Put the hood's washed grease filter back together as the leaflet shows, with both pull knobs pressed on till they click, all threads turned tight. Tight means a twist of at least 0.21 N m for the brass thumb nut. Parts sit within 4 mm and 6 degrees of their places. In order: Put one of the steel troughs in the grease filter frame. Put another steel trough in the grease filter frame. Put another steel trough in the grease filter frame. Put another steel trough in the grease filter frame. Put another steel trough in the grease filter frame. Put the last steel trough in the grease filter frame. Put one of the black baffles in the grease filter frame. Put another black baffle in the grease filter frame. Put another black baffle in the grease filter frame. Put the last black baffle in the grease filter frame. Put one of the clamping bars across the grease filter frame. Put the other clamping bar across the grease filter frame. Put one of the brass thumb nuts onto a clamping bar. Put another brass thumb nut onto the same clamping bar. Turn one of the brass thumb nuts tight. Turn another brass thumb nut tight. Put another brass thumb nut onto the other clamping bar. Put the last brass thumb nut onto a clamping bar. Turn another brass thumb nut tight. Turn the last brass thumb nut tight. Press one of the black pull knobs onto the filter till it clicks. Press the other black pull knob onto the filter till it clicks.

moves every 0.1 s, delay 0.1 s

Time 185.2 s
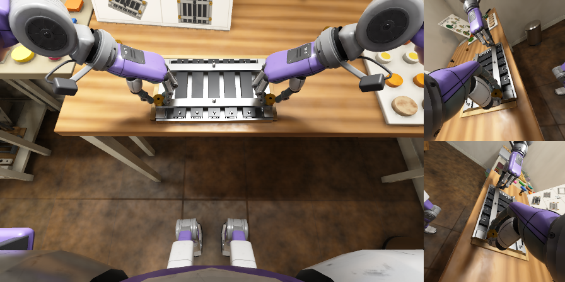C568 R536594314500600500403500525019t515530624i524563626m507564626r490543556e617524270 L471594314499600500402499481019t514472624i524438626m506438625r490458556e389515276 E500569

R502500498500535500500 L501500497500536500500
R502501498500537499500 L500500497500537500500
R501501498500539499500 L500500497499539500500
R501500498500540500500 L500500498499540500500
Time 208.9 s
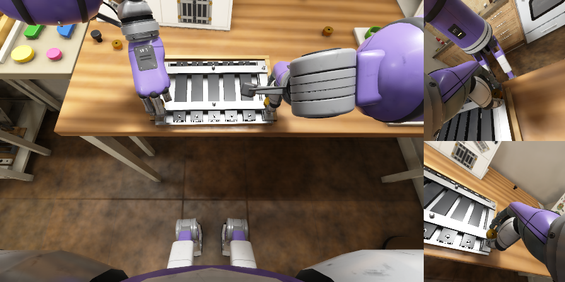C568 R537595312500600500513500599028t517524625i524567626m506568625r490542556e608532283 L470595311500600500469500595028t515476625i524432625m506433625r490458557e410524296 E500569

R501500500500448501500e527482462 L501500500500449500500m501499500e466497469
R501499500500453501500t499501500r500500504 L501500500500454499500t500499500r500500504
R500498501500457501500r500500502e508482487 L500499500501458499500
R500499501500462502500 L500500500501463499500
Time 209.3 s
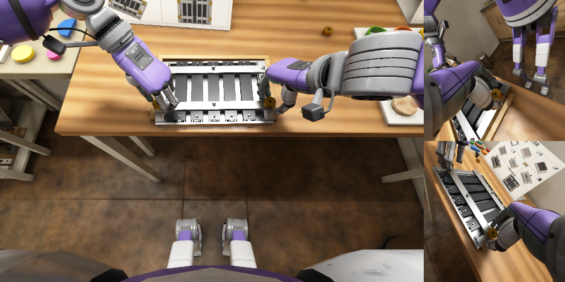C568 R537595312501600499442502581034t516522625i523571626m506571625r490540564e619525268 L470595311499600500412500548033t515478625i524429625m506429625r490460565e396523285 E500569

R500499502500465502500 L500500501500465500500e484491480
R500499502501466501500 L500500500500466500500
R500499502501468500500e494501510 L501499500501468500500
R500499502500468500500e494511510 L501500500500468500500e491498487
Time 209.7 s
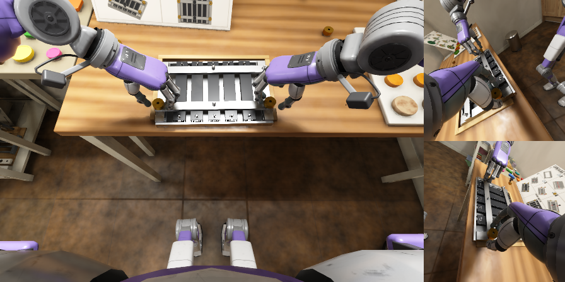C568 R537594312501600500408501539033t515523625i523571626m506571625r490540566e618519269 L470594311499600500400499495033t515477625i524429625m507429625r490460566e388520275 E500569

R500500500499466501500 L501500500500467499500
R499500500500466501500 L500500500500467499500
R499499501500464501500 L500499500500464500500
R499500500500462500500 L500500501500461500500
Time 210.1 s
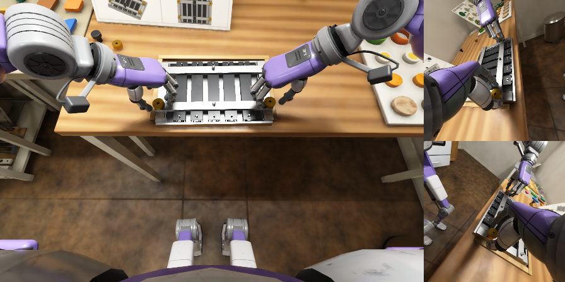C568 R537595313500600500400500497033t515523625i523571626m506571625r490540566e615523274 L470595311500600500411500455033t515477625i524429625m507429625r490460566e385521271 E500569

R500501500500460500500 L500500502501459500500
R500501501500454499500e472503531 L500500502501454500500e514516521
R499500501500449499500 L500500502501449500500
R499500501500448499500e464499531 L499500502500447500500e535519541
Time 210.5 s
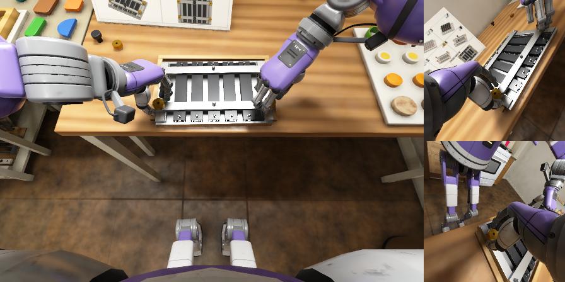C568 R537594313500600500425500433033t515523625i523571626m506571625r490540566e605526286 L470595312500600499460500408033t515477625i524429625m507429625r490460566e388529274 E500569

R500500501501451500500 L499500501500450501500
R500500500501455499500e469494521 L500500500500455502500
R500500500500466499500 L500500499500466501500
R500500501500482499500e487494508 L500500499500482501500
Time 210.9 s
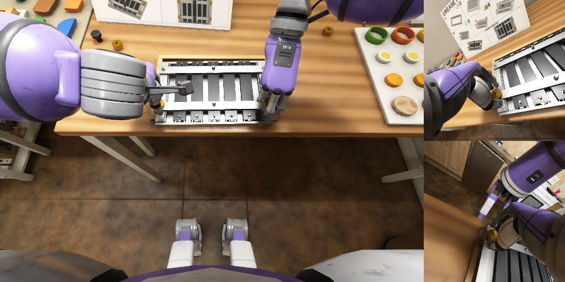C568 R536594312499600500490500400033t515523625i523571626m506571625r490540566e591525297 L470594312501600500534500406033t515477625i524429625m507429625r490460566e403537290 E500569

hold
L500500500
hold
Rt500505500i500495500m500495500 Lt500495500i500504500m500504500
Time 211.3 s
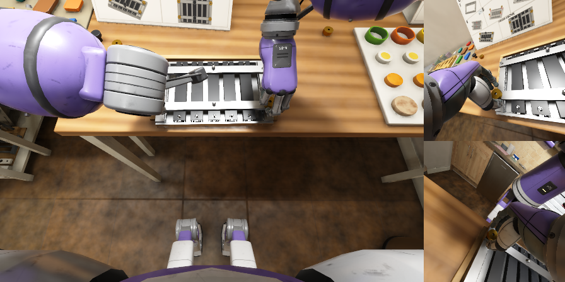C568 R536594313500600500506500400033t515523625i523571626m506571625r490540566e588524300 L470594312500600500548500412033t515477625i524429625m507429625r490460566e407539292 E500569

Rt500506500 Lt500494500i500505500m500505500
Rt500506500i500494500m500495500 Li500505500m500505500
Rt500505500i500494500m500495500 Lt500499500i500505500m500505500
Rt500502500i500494500m500497500 Li500505500m500505500
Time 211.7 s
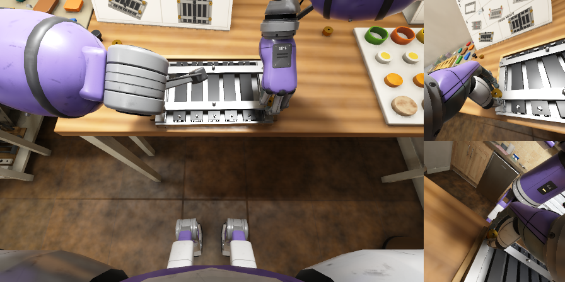C568 R536594313500600500506500400023t515528625i523565626m506566626r490540566e588524300 L470594312500600500548500412024t515473625i524435625m507434625r490460566e407539292 E500569

Ri500499500m500499500 Li500503500m500505500
Rt500509497i499496498m500496498 Lt500491498i499503499m500502499
Rt501518494i499492497m500492496r500500497 Lt501482495i499506498m499505497r500500497
Rt502524492i498488496m500488495 Lt502474491i498510496m499509495
Rr500500497 Lt503476492r500500497
